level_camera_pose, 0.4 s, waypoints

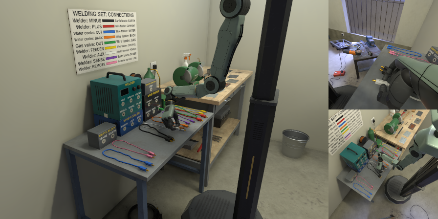R 74 641 1280, 37 90 -24, -54 0 -84, 1, tips 22 40 128, 24 68 130, 8 53 77, -13 50 68. Base. Camera 1480, 0 37 93, 100 0 0
R519660570537590476446500416001t500500500i500500500m500500500r500500500 B500500500

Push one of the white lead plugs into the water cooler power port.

R519659570536590476444500417000t502510496i502490495m500501499r500501499
